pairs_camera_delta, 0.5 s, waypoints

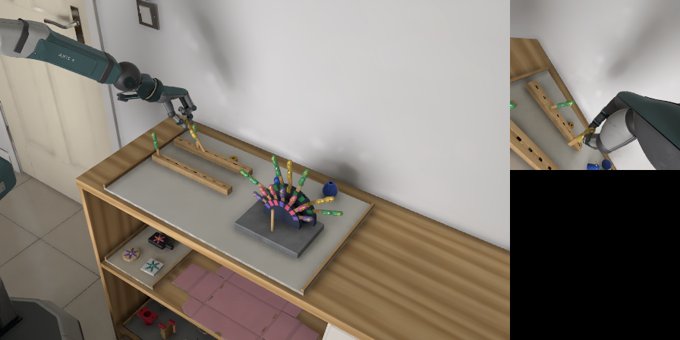R -193 -136 1629, 39 82 43, 61 -57 55, 1, tips 15 35 124, 16 57 126, 6 43 73. Base. Camera 1075, 0 -79 -62

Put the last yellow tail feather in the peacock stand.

position x=+94 y=+63 z=-117 rotation rx=-10.8 ry=+7.0 rz=-6.6 grip=-1 thumb thumb_x=+0 thumb_y=+1 thumb_z=-1 index index_x=+0 index_y=-1 index_z=-1 middle middle_x=+0 middle_y=+0 middle_z=+0 | base forward=+0 left=+0 turn_left=+0.0
